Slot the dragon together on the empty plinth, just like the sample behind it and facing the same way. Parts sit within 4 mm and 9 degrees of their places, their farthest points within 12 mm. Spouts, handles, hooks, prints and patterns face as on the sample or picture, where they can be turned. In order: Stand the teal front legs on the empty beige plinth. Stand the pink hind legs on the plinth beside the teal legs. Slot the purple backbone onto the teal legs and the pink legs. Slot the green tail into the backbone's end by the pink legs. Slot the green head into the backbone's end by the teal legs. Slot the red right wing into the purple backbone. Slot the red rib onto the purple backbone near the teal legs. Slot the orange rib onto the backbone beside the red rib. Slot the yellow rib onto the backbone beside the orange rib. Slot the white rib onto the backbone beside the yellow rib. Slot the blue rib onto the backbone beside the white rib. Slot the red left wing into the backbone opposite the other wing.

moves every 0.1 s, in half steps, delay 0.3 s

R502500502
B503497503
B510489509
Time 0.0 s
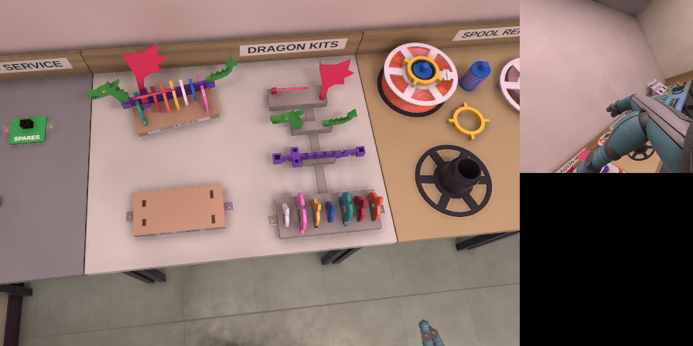C570 R547642244463519591587474542080t513490603i518589604m503590605e464643185

B520479518
B530469527
B539461535
B544456539
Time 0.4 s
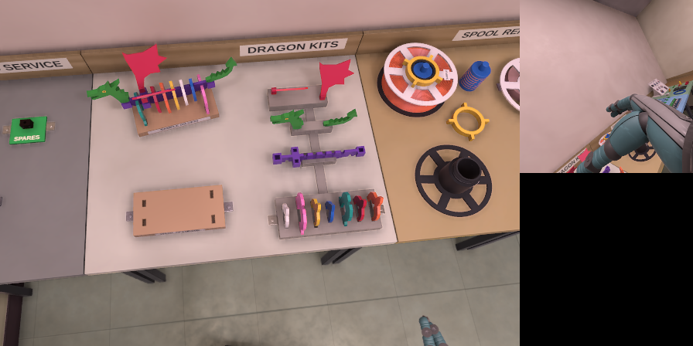C570 R548641246461519590586473543080t513490603i518589604m503590605e466643186

B545455541
B544457539
B540460536
B533467530
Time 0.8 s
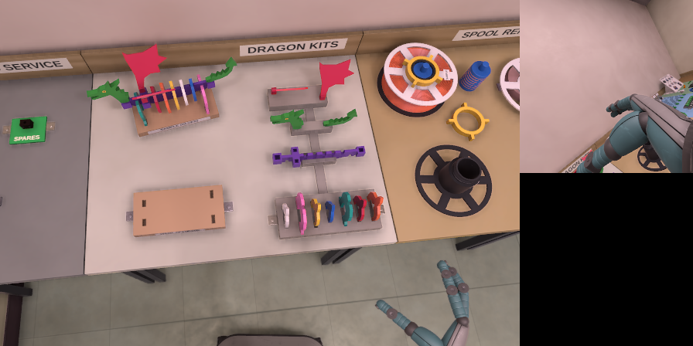C570 R558642265453519586582474551080t513490603i518589604m503590605e481642195

B524475522
B513486512
hold
hold
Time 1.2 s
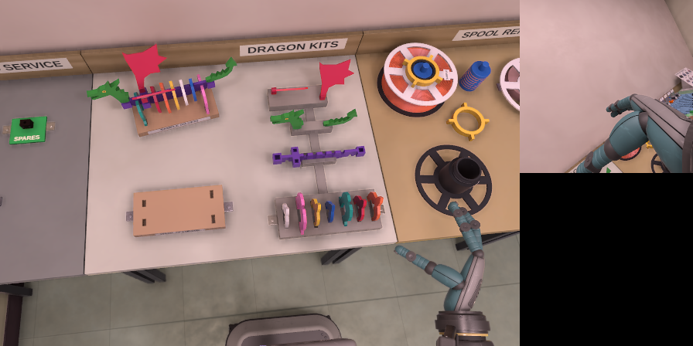C570 R565642284444519581576474559080t513490603i518589604m503590605e495643207

hold
hold
hold
R506514513494502503500t500505501i500495501m500494500
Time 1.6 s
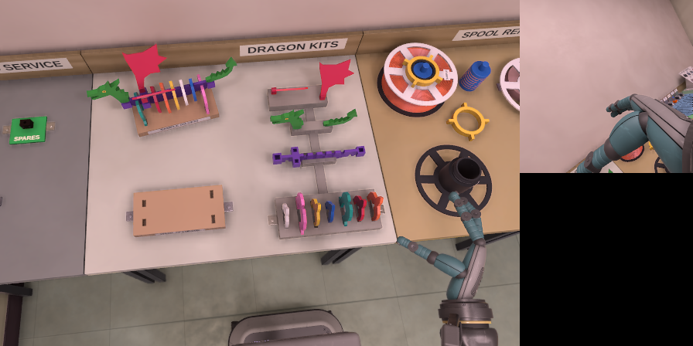C570 R565642285443519580576473560080t513490603i518589604m503590605e498642210

R509532527489506507500t500511501i500489501m500489500
R516556546481510512500t500511501i500488501m500488500
R519568554476514515500t500512500i500489500m500488500
R515554542479510513500t500511500i500489500m500488500
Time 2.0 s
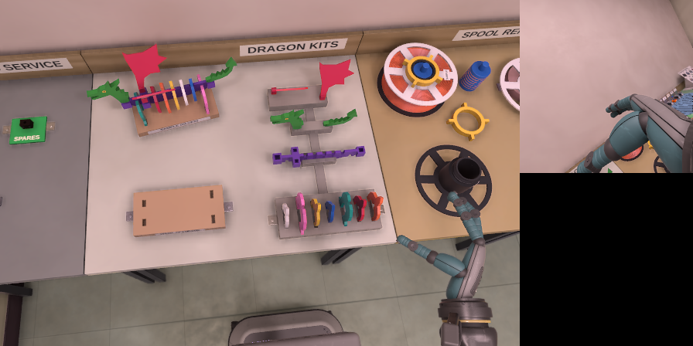C570 R566643286444520580576475560080t513492604i518586605m503586605e499642210

Rt500511500i500489500m500488500
Rt500512500i500489500m500488500
Rt500511500i500488500m500488500
Rt500510500i500488500m500488500
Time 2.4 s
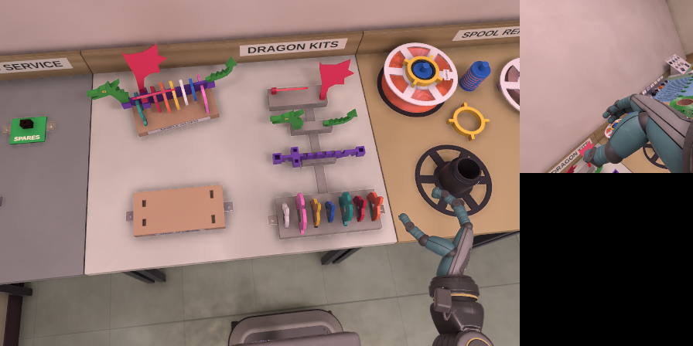C570 R569653294447525581581488557051t513507605i518570606m503571605e501641211

Rt500510500i500494500m500495500
Rt500503500i500495500m500495500
R502500504t500504500
Rt500503499i500496499m500498499
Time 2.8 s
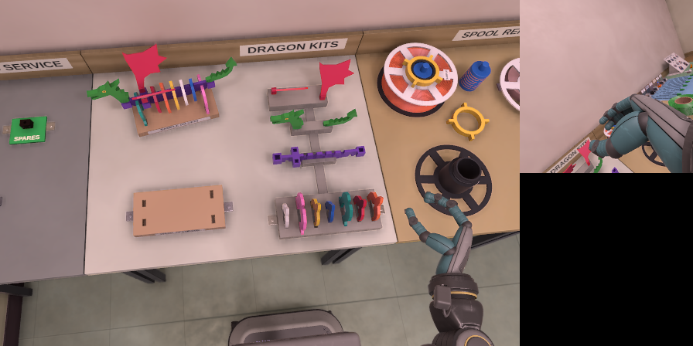C570 R569653294447526581581489557027t513518605i518558606m503558606e501641211

Rt501511497i500492497m500496498
Rt500502500i500500499m500499500
Ri500502501m500500501
hold
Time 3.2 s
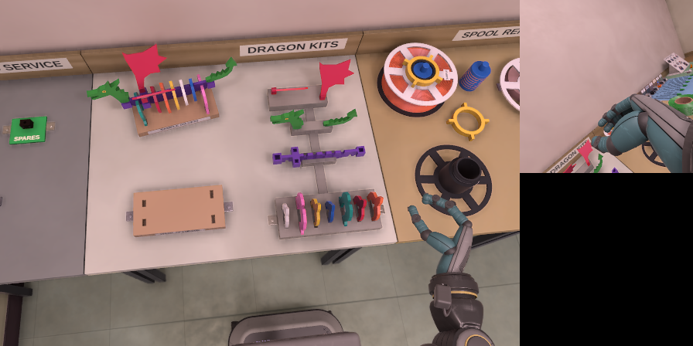C570 R569653294447526581582489557017t513524605i518553606m503553605e501640211

Ri500502501m500501500
R502500504t500499500
R503504506498502502500
R507512511497504506500e507496493
R510522519494508513500e516490482
R513534527490510517500e531484470
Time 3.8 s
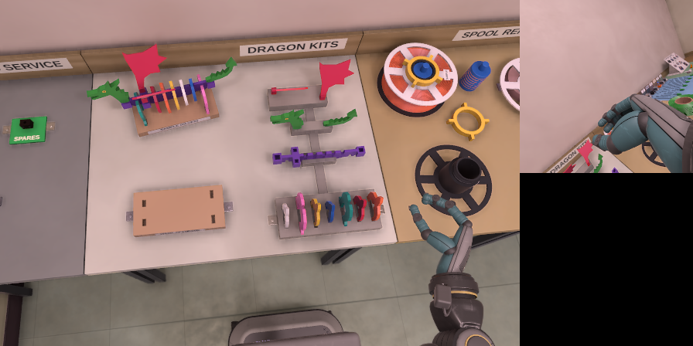C570 R569653295447526581582489557014t513526605i518553606m503553605e501640211

R514548535485514522500e542478463
R513564541479516523500e555476459
R510580547475518523500e566474464
R502596550470520522500e575474471
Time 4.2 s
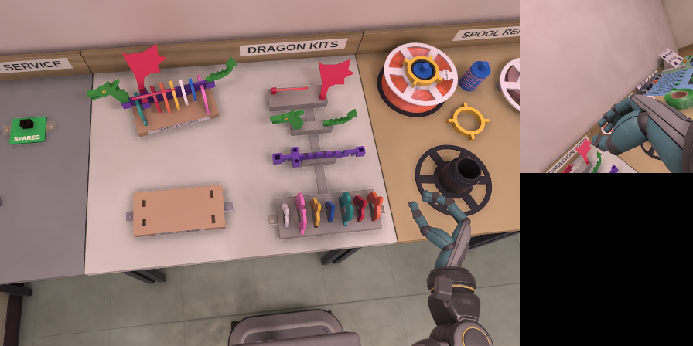C570 R570656297448525582584496554015t513526604i518553606m503553605e504639209

R494608551466522518500e580474482
R486616548463524511500e584474494
R477620541460524503500e582478510
R470618534461522495500e576482525
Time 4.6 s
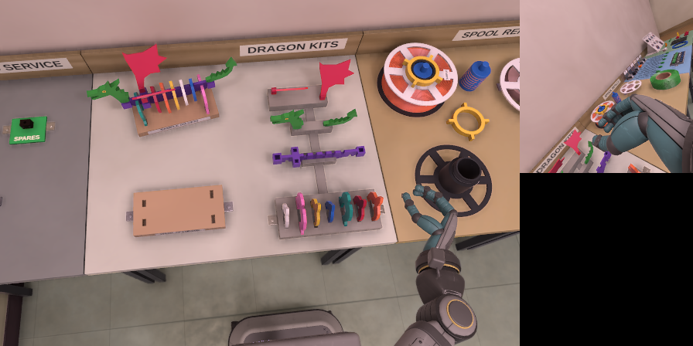C570 R572670305453530583588515545015t513525604i518553606m503553605e515634203

R465610526464520486500e565486538
R464598521469518478500e554488548
R463584515475514473500e543492553
R463566511480510470500e531494553
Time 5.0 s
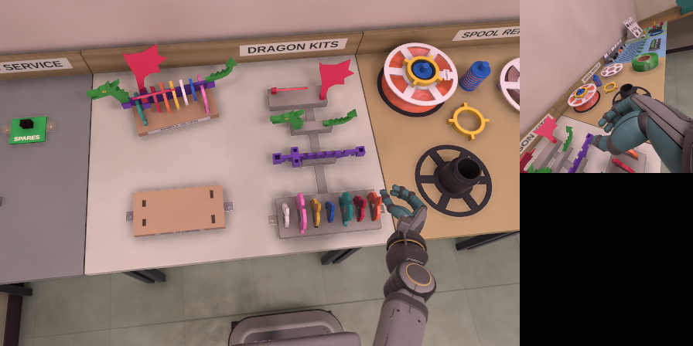C570 R569691312463547580592528527015t513525604i518553606m503553605e529630203

R466548506486508469500e518498550
R468534504490506471500e509500543
R474522503495504476500
R482514502498502482500
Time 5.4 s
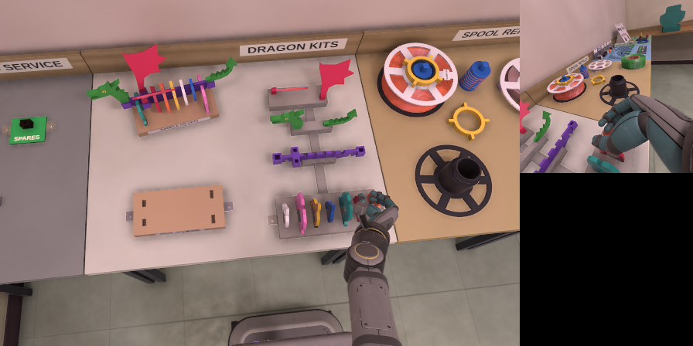C570 R563707314478564574597517515015t513525604i518553606m503553605e538629212

R490508503
R494504503
R498500502
hold
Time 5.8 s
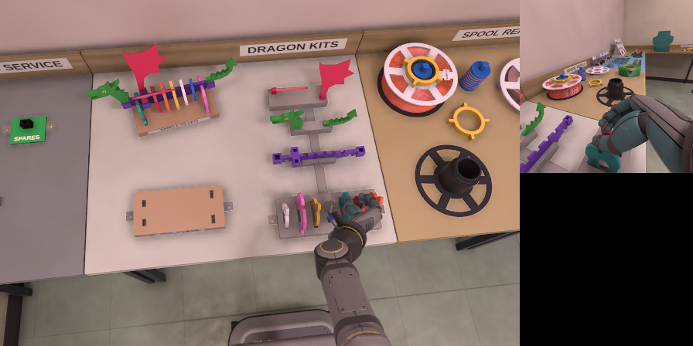C570 R558712315490569571599502511015t513525604i518553606m503553605e539629218

hold
hold
R502508500500500498500
R502518500
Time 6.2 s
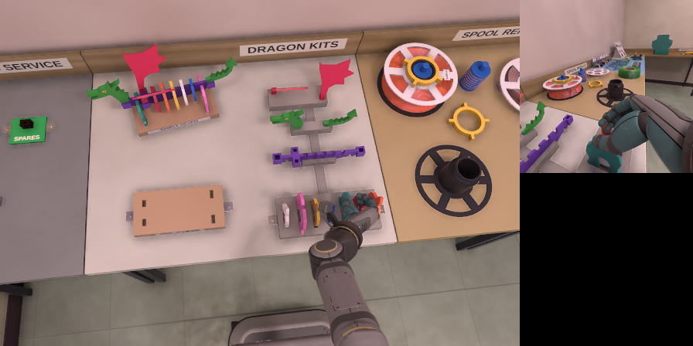C570 R558712315492570571599500511015t513525604i518553606m503553605e538629219

R500532500
R500542502
R500544502
R500542500
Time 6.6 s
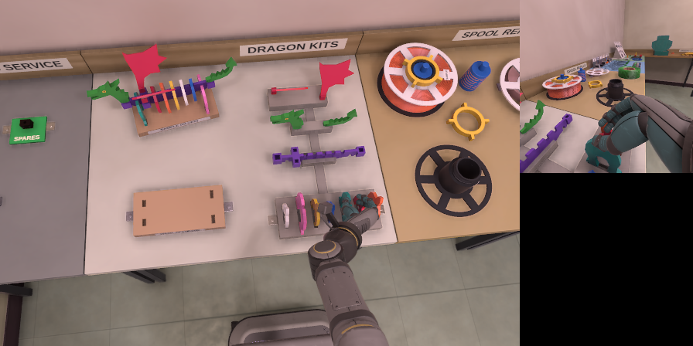C570 R558714315492570571599500511015t513525604i518553606m503553605e538629220

R502536500
R500530500
R500520500
hold
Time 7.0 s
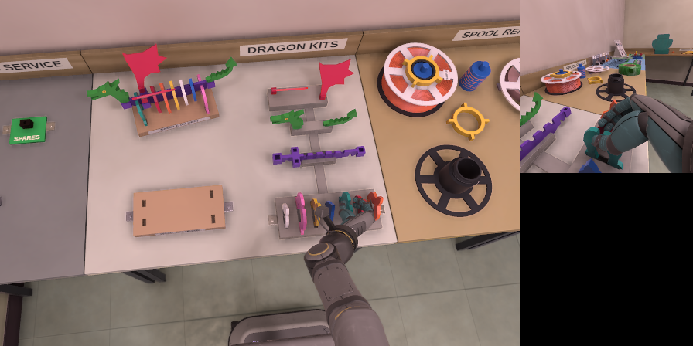C570 R558721315492570571599500511015t513525604i518553606m503553605e538630227

hold
R502500502
hold
Rt500503500i500496500m500498500
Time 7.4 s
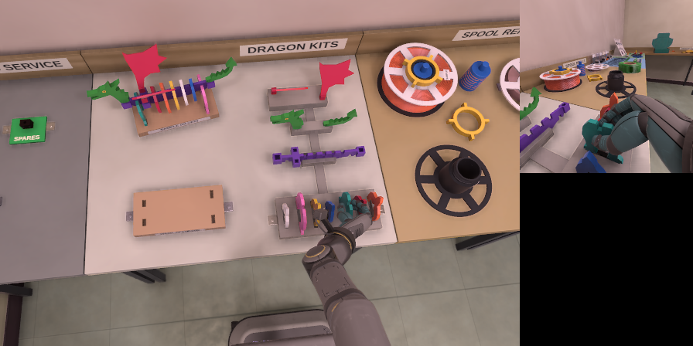C570 R558725315492570571599500511015t513525604i518553606m503553605e538630231

Rt500505500i500494500m500495500
R502502502t500505500i500494500
R502504502t500505500i500493500m500495500
Rt500505500i500493500m500495500
Rt500499500i500498499m500495500
R500502500t500503499i500495498m500499499
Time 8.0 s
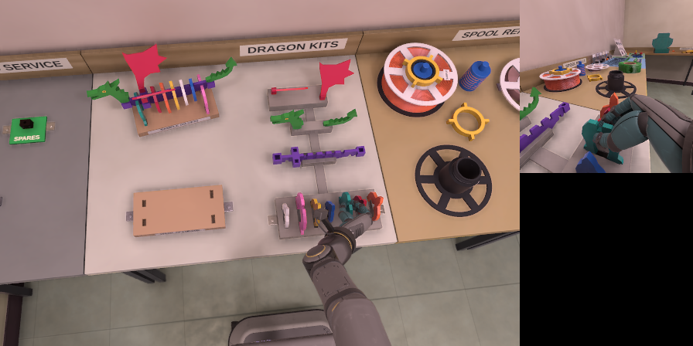C570 R558725315492570571599500511006t513530605i518548606m503549605e538631231

Rt501510497i499493498m500499499
R500500502t501517494i499493497m500499498
R500486502t501519493i499492496m500497498
R500468502t501516494i499490496
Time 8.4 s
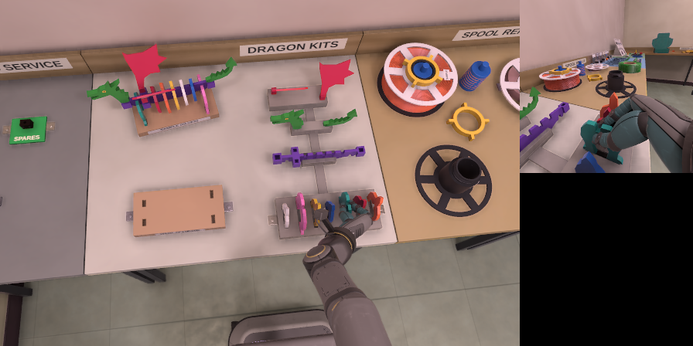C570 R558725315492570571599500511004t513528605i518544606m503546605e538631232

R496438500t501514495
R490416499
R470402500
R448400500
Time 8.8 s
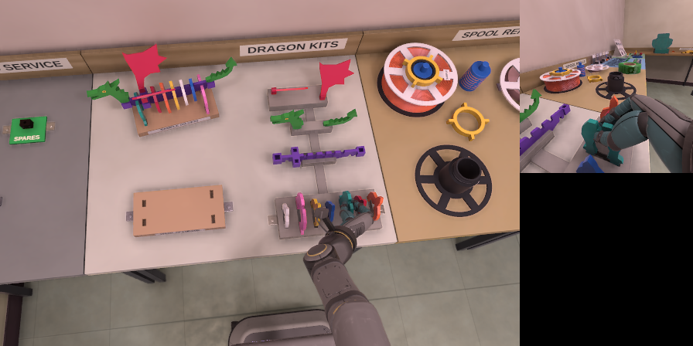C570 R558722315492570571599500511002t513531604i518546606m503546605e538630230

R419418500
R399442498
R383474498
R375496499500500498500
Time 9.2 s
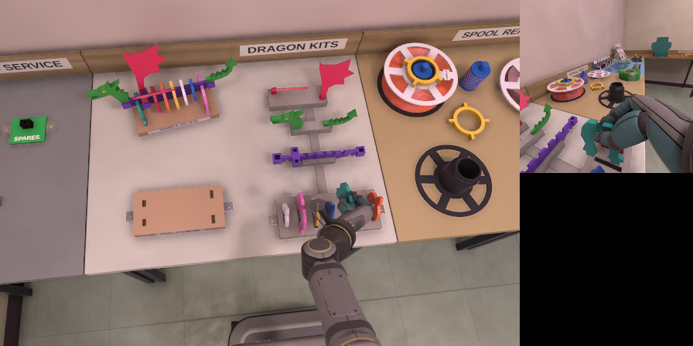C570 R553708315492569572599500511002t513531604i518545606m503547605e538629216

R373510499
R373516499
R375518497
R375520497
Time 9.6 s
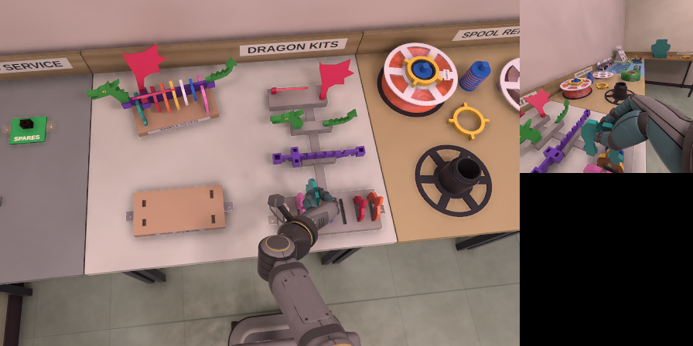C570 R534700314493570571599499511002t513531604i518545606m503547605e537629215

R373520497500502500500
R373520499
R375520499
R377520499
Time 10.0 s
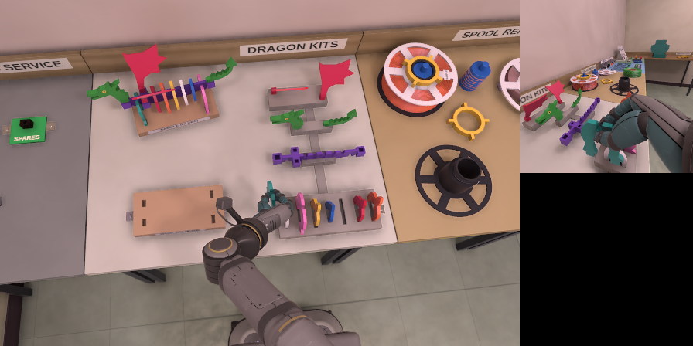C570 R509704314493570571599498511002t513531604i518545606m503547605e532630226

R375520497
R375518497
R375518497
R377518499
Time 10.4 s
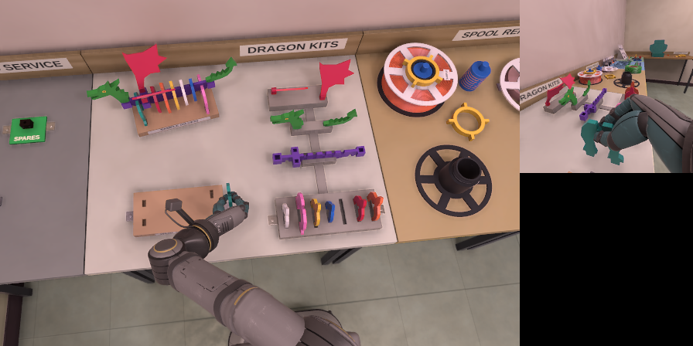C570 R487707313495570571599498510002t513531604i518545606m503547605e522635239

R377520499
R375518499
R377520497
R383522498502500500500
